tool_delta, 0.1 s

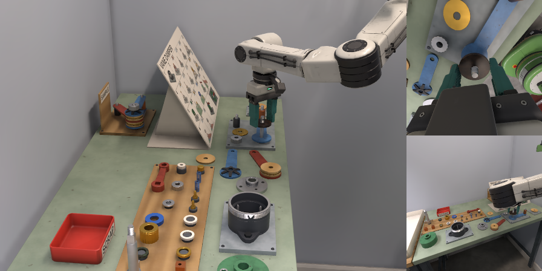R 176 662 1478, 0 100 0, 82 0 57, 54. Base. Camera 1603, 0 44 90, 100 0 0

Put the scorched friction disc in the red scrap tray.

R500499471500500500490
